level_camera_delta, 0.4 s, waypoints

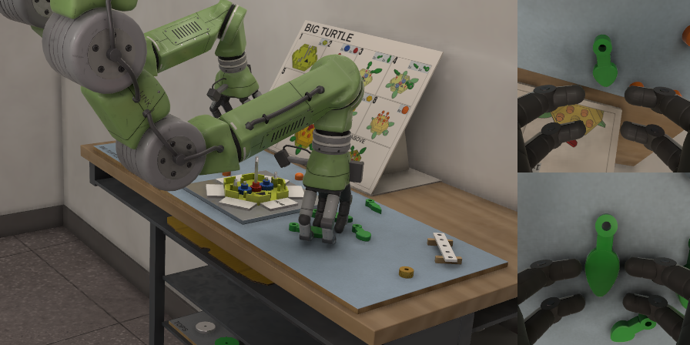R 131 516 1241, 0 100 0, 33 0 94, 35, tips 18 -26 130, 18 26 131, -18 25 131, -18 -26 131. L -10 481 1756, 17 96 24, -81 0 59, 32, tips 18 25 131, 18 -24 130, -18 -24 131, -18 24 131. Base. Camera 522, 2 31 95, 100 -5 0

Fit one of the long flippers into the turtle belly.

R500501499500500500489t500507500i500495500m500495500r500505500 L500500500500501500501t500500500i500499501m500501500r500500500 B500500500
